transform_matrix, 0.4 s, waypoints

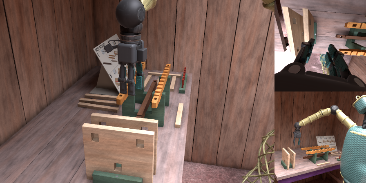R 795 125 291, -1 -1 -100, -47 -88 1, 45. Base. Camera 807 926 621, -4 -92 -40, -100 4 0
matrix: 0.885 -0.466 -0.007 0.795 -0.466 -0.885 -0.006 0.125 -0.003 0.009 -1.000 0.291; gripper: 0.045
base: 0.000 0.000 0.000

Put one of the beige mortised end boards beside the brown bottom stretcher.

matrix: 0.964 -0.266 -0.001 0.819 -0.266 -0.964 -0.005 0.178 0.000 0.005 -1.000 0.247
